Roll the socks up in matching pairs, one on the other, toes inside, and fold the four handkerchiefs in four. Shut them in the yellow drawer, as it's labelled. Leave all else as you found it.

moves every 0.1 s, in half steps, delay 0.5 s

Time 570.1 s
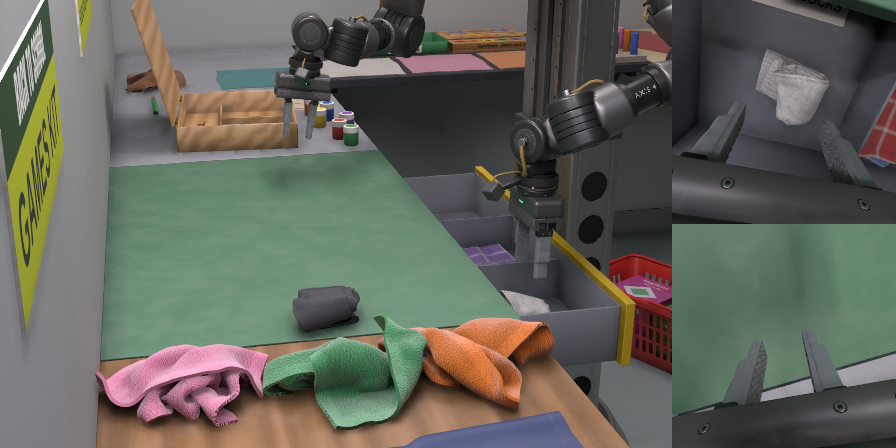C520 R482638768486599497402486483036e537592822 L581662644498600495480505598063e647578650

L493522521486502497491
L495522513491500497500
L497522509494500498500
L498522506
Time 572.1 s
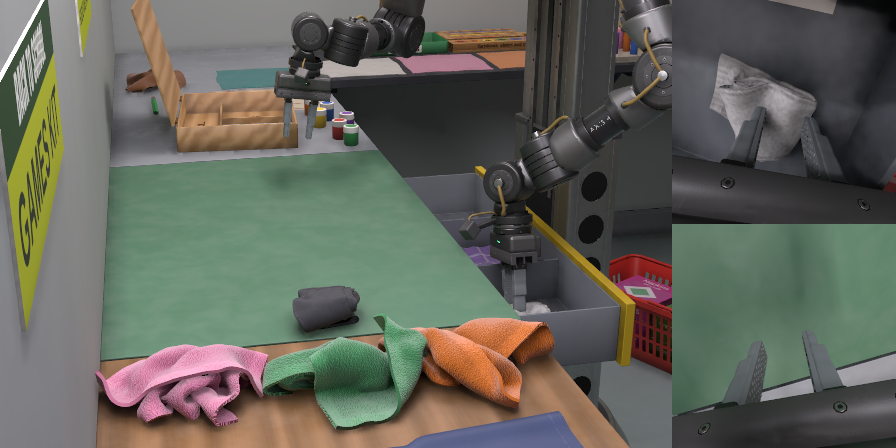C520 R482638769486599497402486483036e537592822 L578683652504597476483524596036e632581642

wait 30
L500504500502500501500
L500506500506500502500
L500508500508500501500
L502508501508500501496
L501508498
L501506496502500501490
hold
L501506496500500500497
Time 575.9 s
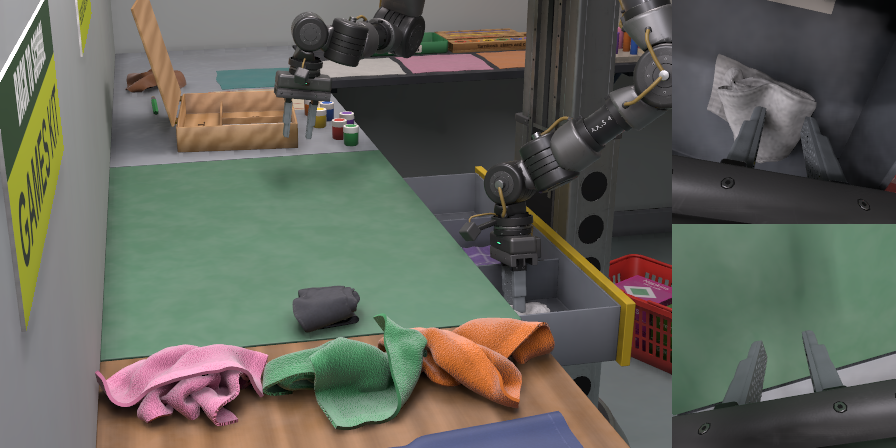C520 R482638769486599497402486483036e537592822 L578684652503598479483521596036e632581642

hold
L501506496502500501496
L502506494
L502506494502500501495
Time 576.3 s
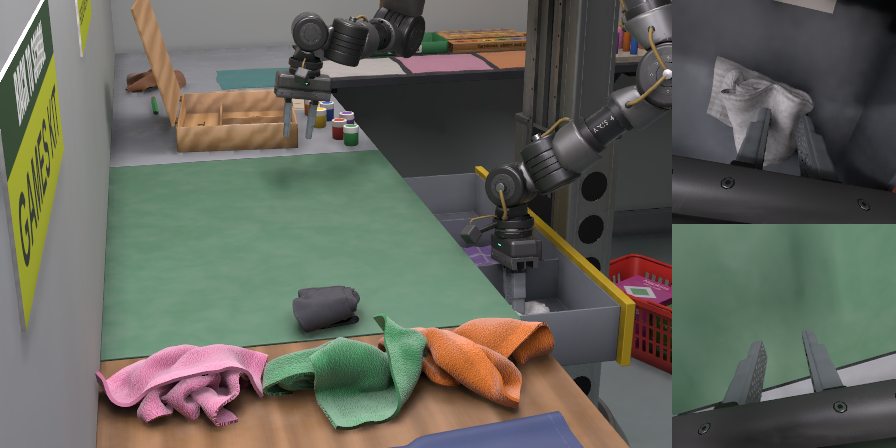C520 R482638769486599497402486483036e537592822 L578684651503598481483519597026e633581643

L502506494
L502506494500500500496
L502506494
L502506494500500500492
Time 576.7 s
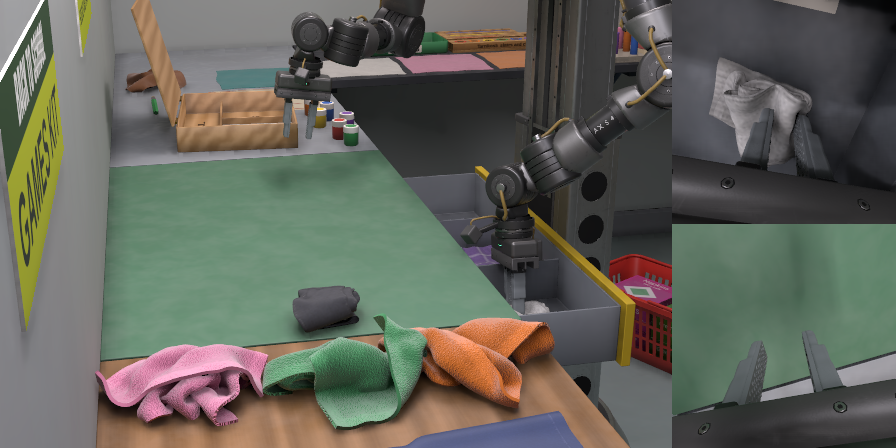C520 R482638769486599497402486483036e537592822 L578684651503598481483519597021e633581642

L502506494
L502504494
L502504494
hold
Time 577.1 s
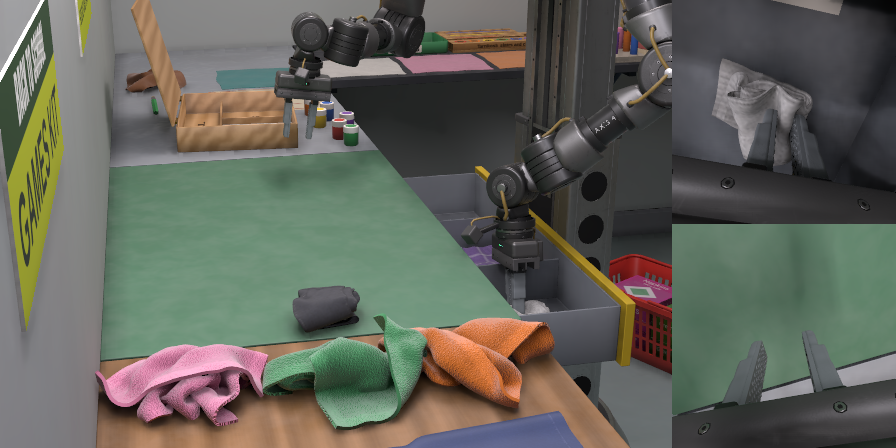C520 R482638769486599497402486483036e537592822 L578684650503598481483519597015e633581642

hold
hold
hold
hold
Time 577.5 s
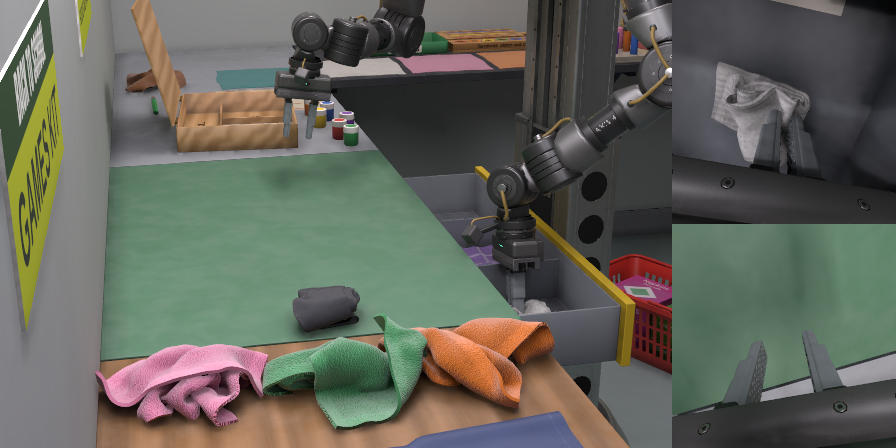C520 R482638769486599497402486483036e537592822 L578684650503598481483519597008e633581642

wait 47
L501502498502500501500
L499496502506500500500
L498490506510500501500
L499484510512500502500
L499482510514500503500
L498482512514500503500
L497482514516500503500
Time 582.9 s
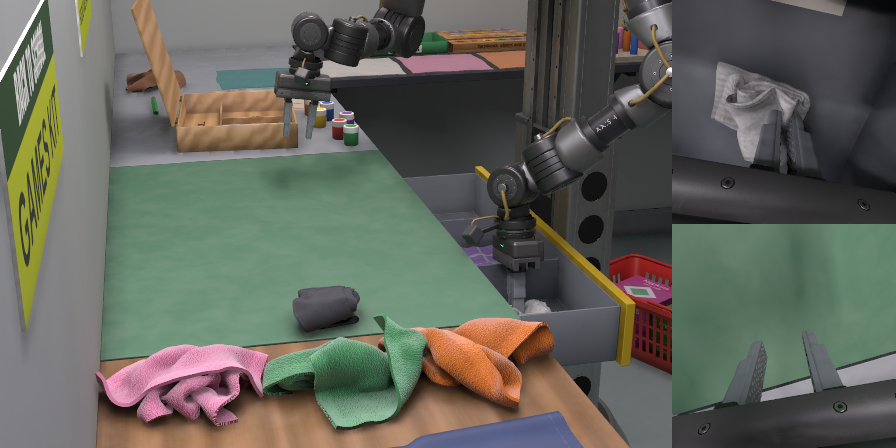C520 R482638769486599497402486483036e537592822 L578684649503598482483518597008e634581642

L497484516518500502500
L499484516520500503500
L498484518522500503500
L497486520522500503500
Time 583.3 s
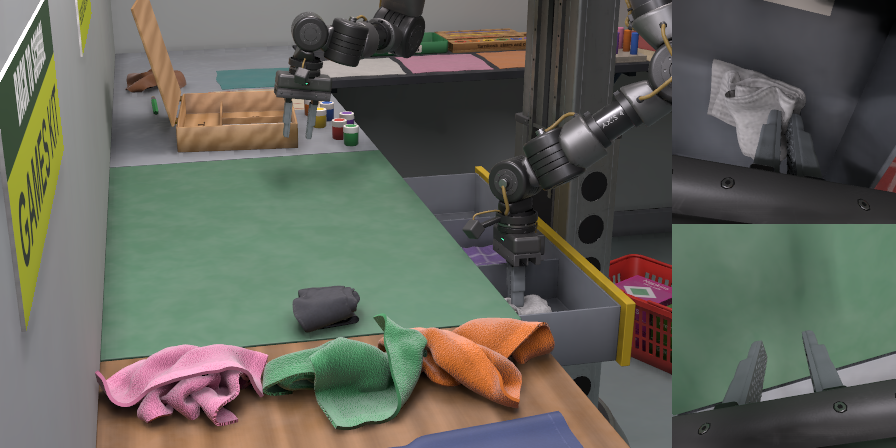C520 R482638768486599497402486483036e537592822 L578681651501600490483510598008e636580643

L496490518520500503500
L497492514516500503500
L499494508510500501500
L501496504
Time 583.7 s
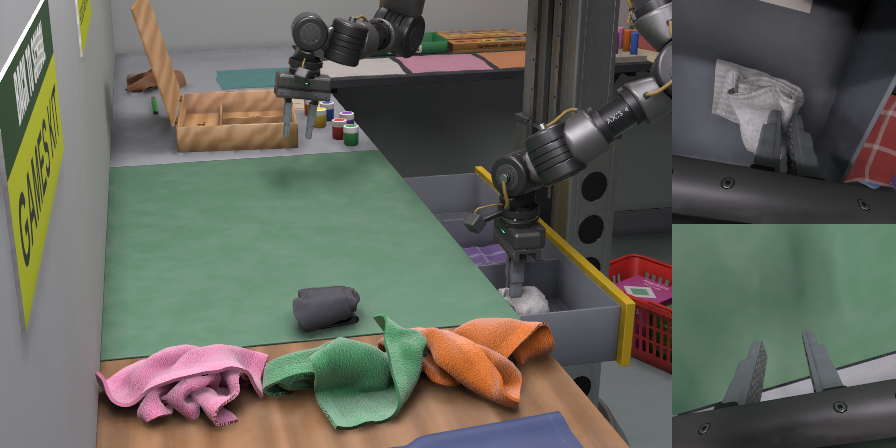C520 R482638768486599497402486483036e537592822 L577677654499600503483497599008e638580644

hold
L499500502502500501500
hold
hold
